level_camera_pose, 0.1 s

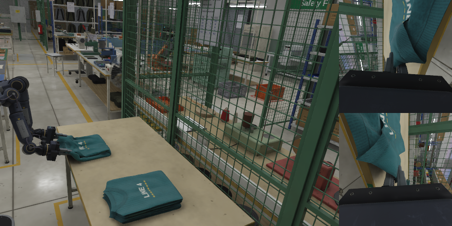R -552 836 1405, 83 30 46, 26 -95 15, 6. L -657 836 1608, 84 29 47, -25 96 -14, 7. Base. Camera 904, 3 35 94, 100 -8 0
R362709601583530546526405515006 L336709652584529547475596486007 B500500500

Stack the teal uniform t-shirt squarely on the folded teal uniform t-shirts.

R364703602582533546529406516005 L337703653583532546472595484000
